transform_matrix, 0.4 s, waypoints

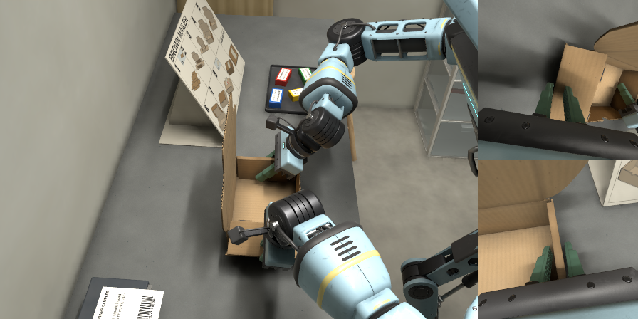R 552 -119 27, 62 -11 -77, 2 -99 15, 23. L 533 164 82, 21 -36 -91, 2 -93 38, 19. Base. Camera 544 815 901, 5 -74 -67, -100 -7 1
right matrix: 0.781 0.015 0.624 0.552 0.104 -0.989 -0.106 -0.119 0.616 0.148 -0.774 0.027; gripper: 0.023
left matrix: 0.977 0.017 0.211 0.533 0.094 -0.926 -0.365 0.164 0.189 0.377 -0.907 0.082; gripper: 0.019
base: 0.000 0.000 0.000

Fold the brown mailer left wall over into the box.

right matrix: 0.773 0.009 0.635 0.553 0.104 -0.988 -0.113 -0.119 0.626 0.153 -0.765 0.018
left matrix: 0.934 0.013 0.356 0.539 0.139 -0.934 -0.329 0.114 0.328 0.357 -0.875 0.084; gripper: 0.053
